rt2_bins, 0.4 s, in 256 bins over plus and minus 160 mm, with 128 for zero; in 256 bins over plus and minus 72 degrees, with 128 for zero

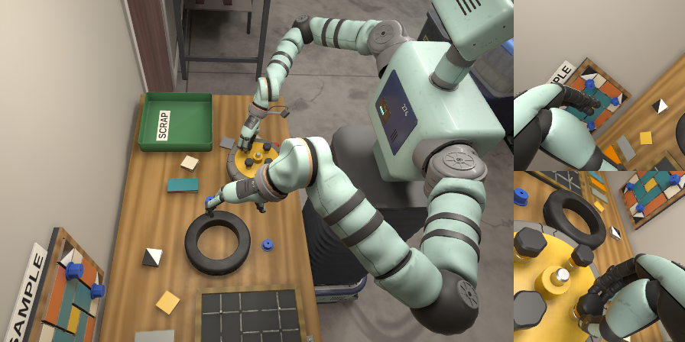R 423 -122 1006, -1 -1 -100, 67 75 -1, 21, tips 12 24 104, 20 57 105, 5 56 105. L 488 277 1310, 0 0 -100, -100 0 0, 81, tips 13 10 103, 20 -89 104, 5 -89 105. Base. Camera 523 581 1898, -11 -55 -83, -99 7 9

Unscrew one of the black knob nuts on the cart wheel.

0 129 129 129 129 128 210 236 128 128 128 128 128 128 128 128 128 128 128 128 128 128 128 0 128 128 128 128 128 128 128 128 128 128 128 128
